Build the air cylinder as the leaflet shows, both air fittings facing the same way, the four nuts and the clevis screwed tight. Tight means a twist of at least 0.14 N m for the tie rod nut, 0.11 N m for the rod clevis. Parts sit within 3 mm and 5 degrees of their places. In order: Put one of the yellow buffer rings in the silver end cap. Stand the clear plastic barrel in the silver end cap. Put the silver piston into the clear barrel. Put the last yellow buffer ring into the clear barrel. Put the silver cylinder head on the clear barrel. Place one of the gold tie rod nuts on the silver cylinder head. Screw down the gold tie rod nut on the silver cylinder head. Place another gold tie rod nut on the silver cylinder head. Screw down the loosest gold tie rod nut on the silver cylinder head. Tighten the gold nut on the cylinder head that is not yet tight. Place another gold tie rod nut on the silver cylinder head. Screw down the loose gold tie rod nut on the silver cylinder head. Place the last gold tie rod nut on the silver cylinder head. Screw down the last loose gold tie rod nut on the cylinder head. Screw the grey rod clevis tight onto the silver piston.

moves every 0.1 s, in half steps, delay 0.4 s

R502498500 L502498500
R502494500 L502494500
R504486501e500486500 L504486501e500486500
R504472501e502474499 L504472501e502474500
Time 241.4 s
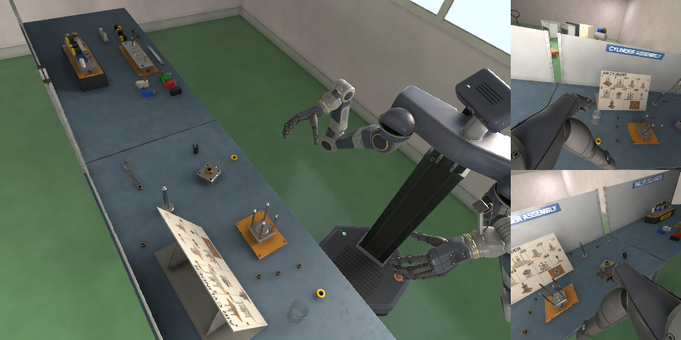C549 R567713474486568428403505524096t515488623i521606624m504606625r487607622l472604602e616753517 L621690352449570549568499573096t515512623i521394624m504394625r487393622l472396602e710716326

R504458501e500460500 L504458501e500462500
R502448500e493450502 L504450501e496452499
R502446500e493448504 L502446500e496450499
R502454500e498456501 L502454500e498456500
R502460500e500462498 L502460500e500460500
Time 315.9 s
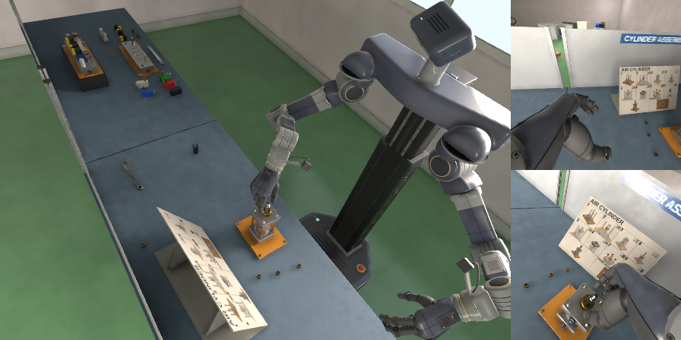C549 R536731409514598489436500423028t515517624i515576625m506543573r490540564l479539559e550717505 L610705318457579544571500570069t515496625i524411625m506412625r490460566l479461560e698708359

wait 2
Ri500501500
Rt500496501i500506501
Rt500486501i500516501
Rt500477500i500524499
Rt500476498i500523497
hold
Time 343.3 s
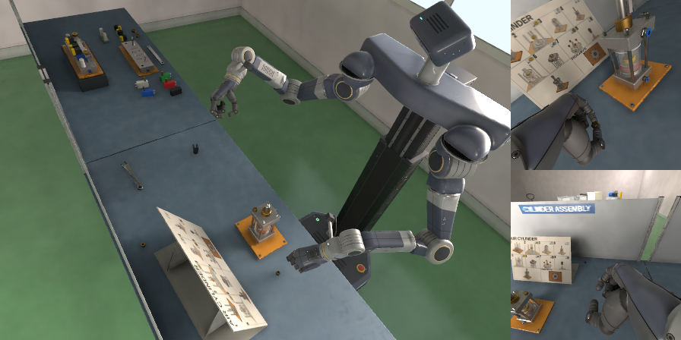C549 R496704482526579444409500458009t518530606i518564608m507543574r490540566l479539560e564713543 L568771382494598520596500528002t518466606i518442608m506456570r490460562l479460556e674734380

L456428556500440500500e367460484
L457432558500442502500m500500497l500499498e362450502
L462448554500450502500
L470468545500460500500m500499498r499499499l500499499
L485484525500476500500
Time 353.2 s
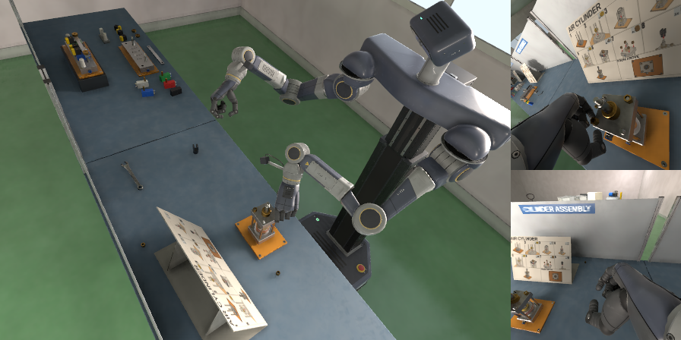C549 R496704482526579444409500458009t518530606i518564608m507543574r490540566l479539560e564713543 L546746409501600500520500598010t517470606i517434608m506457574r490460566l479461560e608704383

L525498527t495497499
L485498531
L457500518
L462500490
L485498467t501500500e503488482
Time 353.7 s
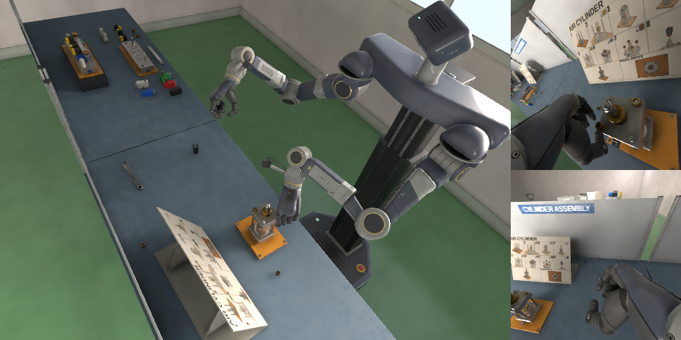C549 R496704482526579444409500459009t518530606i518564608m507543574r490540566l479539560e564713543 L550746405501600500520500598010t518471606i518436608m506457574r490460566l479461560e611705379

L522496465
L549498482
L548500510
L525500527t494496498
L485500531
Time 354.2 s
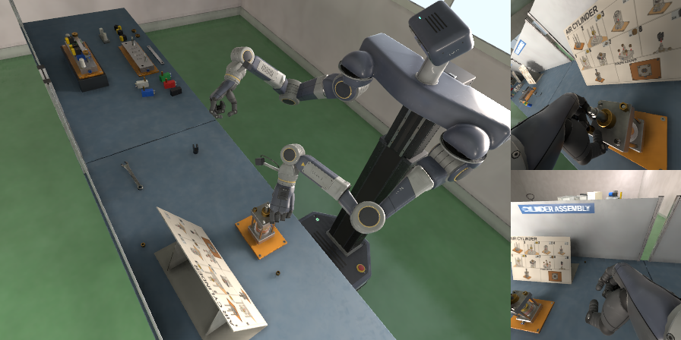C549 R496705483526579444409500458009t518530606i518564608m507543574r490540566l479539560e564713543 L544746406501600500520500598009t517470606i518436608m506457574r490460566l479461560e608703382

L457500516t499499500
L462500490
L485500469t501500500
L522498465e519502469
L549498482e525510469
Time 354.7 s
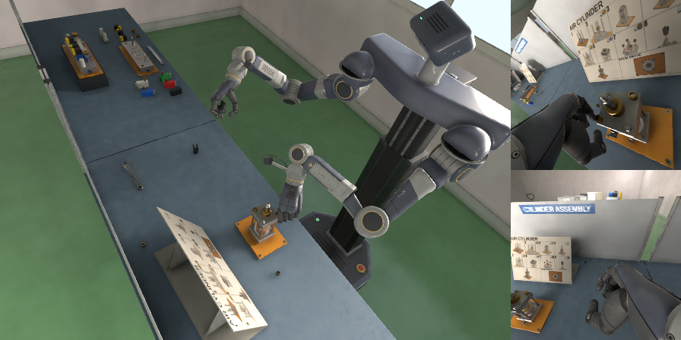C549 R497704482526579444409500458009t518530606i518564608m507543574r490540566l479539560e564713543 L549746409501600500520500598009t517470606i517435608m506457574r490460566l479461560e609705382

L548498508t497500500
L527500527t493497499
L487500531
L457500516t500499500
L460498490
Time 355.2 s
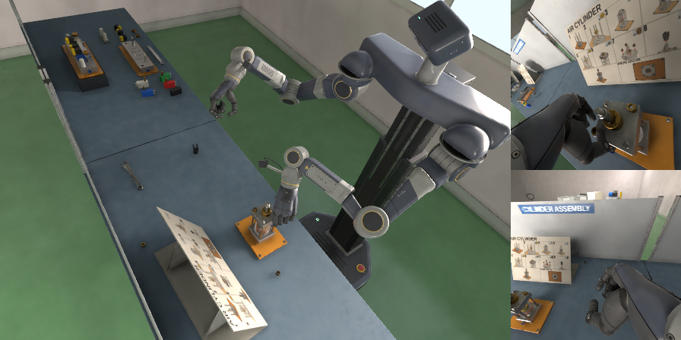C549 R496704482526579444409500458009t518530606i518564608m507543574r490540566l479539560e564713543 L546746405500600501521499598011t523472607i518436608m506457574r490460566l479461560e610704379

L485498469
L522498465
L549498482e527512469
L548500510
L531500527t493497498
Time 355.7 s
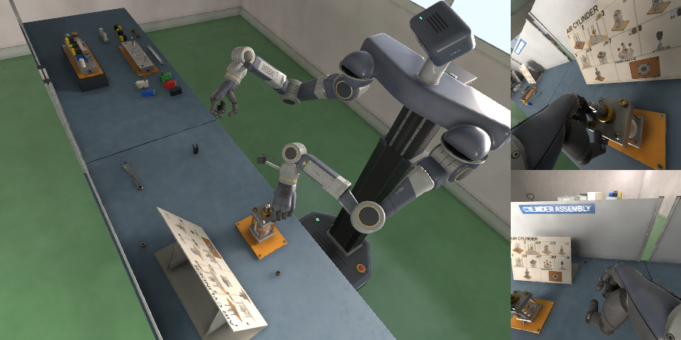C549 R496704482526579444409500458009t518530606i518564608m507543574r490540566l479539560e564713543 L544746408501600500520500598009t517470607i517435608m506457574r490460566l479461560e607703383

L513500525
L504500510t499500500
hold
Lt501500500
L498498500
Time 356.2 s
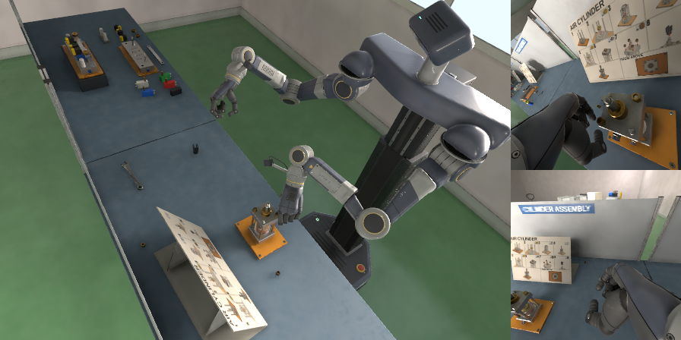C549 R496704482526579444409500458009t518530606i518564608m507543574r490540566l479539560e564713543 L551746407500600500520500598009t518470607i518436608m506457574r490460566l479461560e611706380

L478498505
L458498506
L462498488
L485500469
L521498467
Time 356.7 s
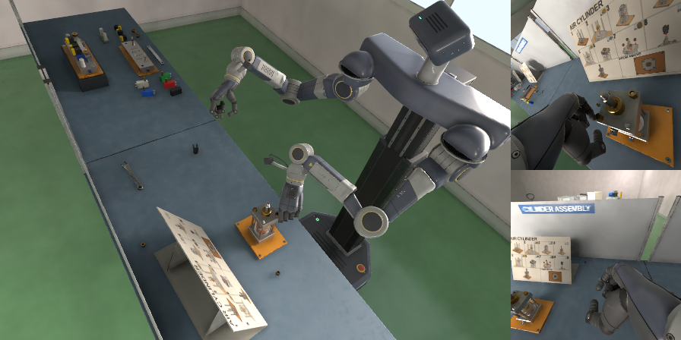C549 R496704482526579444409500458009t518530606i518564608m507543574r490540566l479539560e564713543 L551746409501600500520500598009t517470606i518436608m506457574r490460566l479461560e610706381

L549498482e525512469
L546500508
L527500527t494497498
L487498531
L457500516
